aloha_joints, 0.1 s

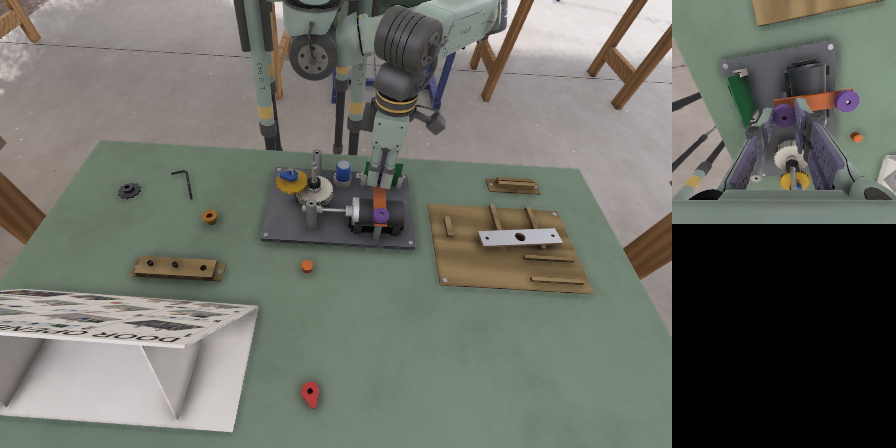R joints -81 105 69 124 65 98 -118, 574 91 954, 0 0 -100, 94 -35 0, 26. Torso joints 607. Base. Camera 1026 -79 1411, -59 12 -80, 14 99 4
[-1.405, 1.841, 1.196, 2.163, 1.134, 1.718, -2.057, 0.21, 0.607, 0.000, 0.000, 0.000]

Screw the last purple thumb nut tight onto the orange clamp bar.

[-1.406, 1.837, 1.204, 2.164, 1.142, 1.715, -2.054, 0.14, 0.607, 0.000, 0.000, 0.000]
